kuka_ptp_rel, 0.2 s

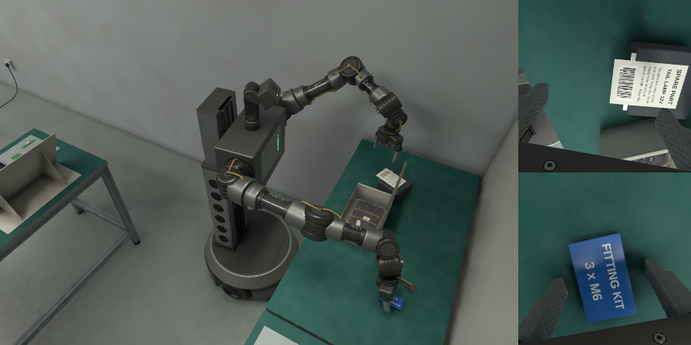R joints 96 15 -119 31 -66 20 -61, 756 -347 769, 26 -3 -97, -12 -99 0, 80. L joints 128 21 -130 83 -71 38 19, 588 261 932, 0 0 -100, 81 -59 0, 110. Torso joints 547. Base. Camera 598 -1112 2097, -30 63 -71, 92 40 -3

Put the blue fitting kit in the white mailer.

R: PTP_REL {A1 -0.11, A2 -0.47, A3 -0.56, A4 -1.11, A5 -0.06, A6 0.99, A7 -0.37}
R: GRIP(73.4)
